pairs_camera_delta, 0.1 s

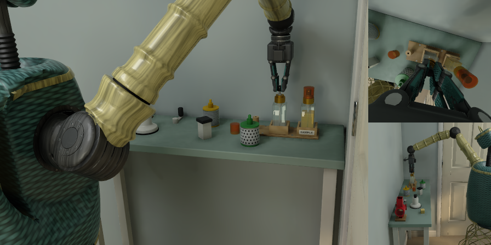R 331 -129 1380, 7 94 34, 93 6 -37, 13. Camera 544, -7 -94 -34

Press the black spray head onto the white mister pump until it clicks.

position x=+2 y=+2 z=+0 grip=-13
